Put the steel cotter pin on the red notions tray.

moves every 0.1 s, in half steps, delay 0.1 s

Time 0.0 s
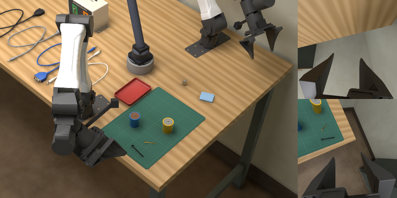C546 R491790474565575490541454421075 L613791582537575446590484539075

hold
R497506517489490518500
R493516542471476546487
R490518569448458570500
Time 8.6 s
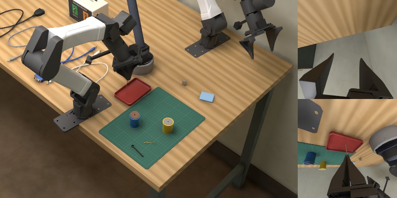C546 R494804558547588500511494599002 L613791582537575446590484539075

R554538505501486499509
R563536509503488494500
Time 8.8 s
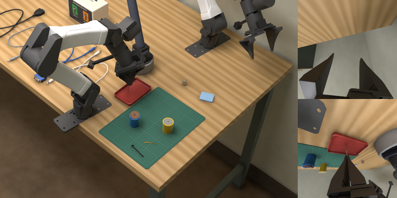C546 R498807557546589500510495599002 L613791582537575446590484539075

R554544508503492494500
R540548501503494497500
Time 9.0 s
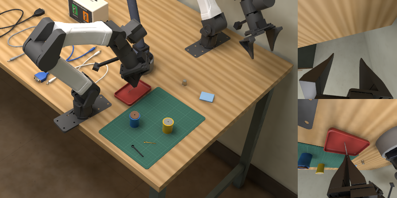C546 R502811557547588500509495599002 L613791582537575446590484539075

R520544498501496501500
R504536496500498503500
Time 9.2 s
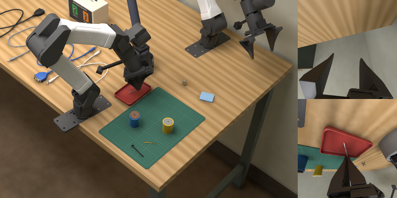C546 R503813556547589500509495599002 L613791582537575446590484539075

R497524497500498503500
hold
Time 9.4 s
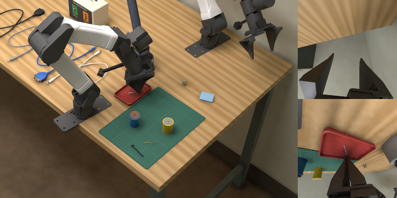C546 R503815556546589500509495599002 L613791582537575446590484539075

hold
hold
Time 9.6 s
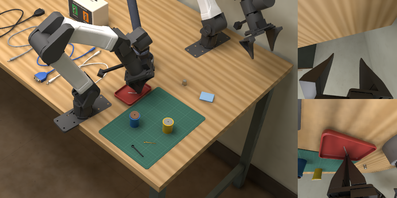C546 R503815556546589500509495599002 L613791582537575446590484539075

R496510498500498503512
hold
